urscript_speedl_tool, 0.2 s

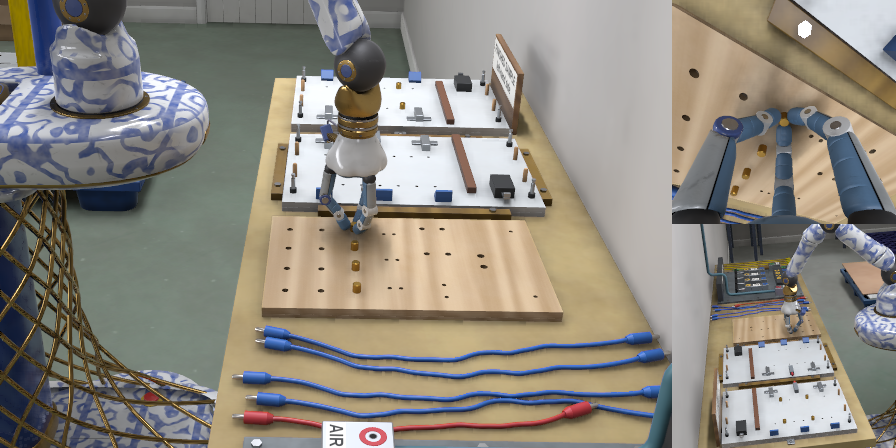R 44 649 1241, 0 100 0, 100 0 0, 9, tips 0 -13 147, 11 6 147, -11 6 147. Base. Camera 681, 1 47 88, 100 -2 0

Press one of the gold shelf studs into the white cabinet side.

speedl(in_tool([0.000, 0.000, -0.003, 0.00, 0.00, 0.00]), a=5)
rq_move(255)
set_thumb([0.000, 0.004, -0.006])
set_index([-0.012, -0.008, -0.013])
set_middle([0.009, -0.009, -0.013])
set_base([0.000, 0.000, 0.00])
